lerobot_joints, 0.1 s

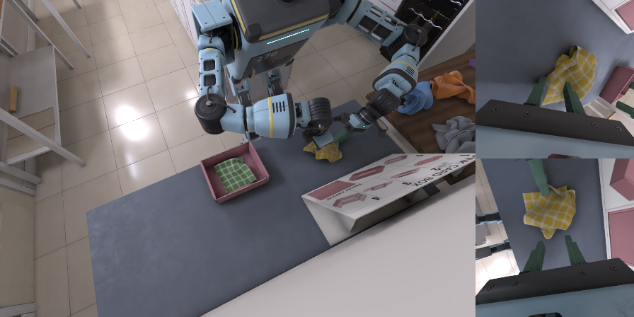R joints 116 26 -85 94 94 -81 -24, 520 -51 108, -3 25 -97, 100 2 -2, 40. L joints 100 41 -82 99 96 -59 52, 514 86 26, 0 -57 -82, 1 -82 57, 36. Torso joints 377. Base. Camera 807 -440 819, -44 13 -89, 39 92 -6
{"right_j1.pos": 115.8, "right_j2.pos": 26.4, "right_j3.pos": -85.1, "right_j4.pos": 94.1, "right_j5.pos": 94.1, "right_j6.pos": -81.1, "right_j7.pos": -23.6, "right_grip.pos": 36, "left_j1.pos": 99.7, "left_j2.pos": 40.9, "left_j3.pos": -82.4, "left_j4.pos": 99.1, "left_j5.pos": 95.7, "left_j6.pos": -58.6, "left_j7.pos": 51.5, "left_grip.pos": 33, "t1.pos": 377.0, "forward.pos": 0.0, "left.pos": 0.0, "turn_left.pos": 0.0}

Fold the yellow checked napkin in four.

{"right_j1.pos": 115.8, "right_j2.pos": 26.4, "right_j3.pos": -85.1, "right_j4.pos": 94.1, "right_j5.pos": 94.1, "right_j6.pos": -81.1, "right_j7.pos": -23.6, "right_grip.pos": 36, "left_j1.pos": 102.8, "left_j2.pos": 38.1, "left_j3.pos": -85.0, "left_j4.pos": 99.0, "left_j5.pos": 91.3, "left_j6.pos": -62.9, "left_j7.pos": 57.0, "left_grip.pos": 33, "t1.pos": 376.9, "forward.pos": 0.0, "left.pos": 0.0, "turn_left.pos": 0.0}
